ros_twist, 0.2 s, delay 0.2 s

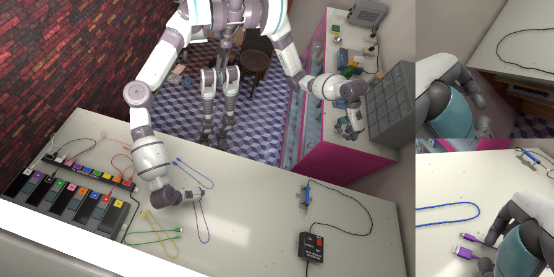R 737 -355 35, -11 0 -99, 7 100 -1, 10, tips 24 37 133, 26 79 135, 9 54 93. L 621 482 202, 0 1 -100, -94 -34 -1, 2, tips 24 -42 133, 27 -75 135, 9 -54 93. Base. Camera 1010 -382 1102, -48 15 -86, 22 97 5

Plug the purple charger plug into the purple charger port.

right_twist: {linear: {x: -0.042, y: 0.012, z: -0.065}, angular: {x: 0.02, y: -0.03, z: -0.03}}
right_gripper: {position: 0.009}
right_thumb: {thumb_x: 0.000, thumb_y: 0.000, thumb_z: 0.000}
right_index: {index_x: 0.000, index_y: 0.000, index_z: 0.000}
right_middle: {middle_x: 0.000, middle_y: 0.000, middle_z: 0.000}
left_twist: {linear: {x: 0.000, y: 0.000, z: 0.000}, angular: {x: 0.00, y: 0.00, z: 0.00}}
left_gripper: {position: 0.003}
left_thumb: {thumb_x: 0.000, thumb_y: 0.000, thumb_z: 0.000}
left_index: {index_x: 0.000, index_y: 0.000, index_z: 0.000}
left_middle: {middle_x: 0.000, middle_y: 0.000, middle_z: 0.000}
cmd_vel: {linear: {x: 0.000, y: 0.000}, angular: {z: 0.00}}
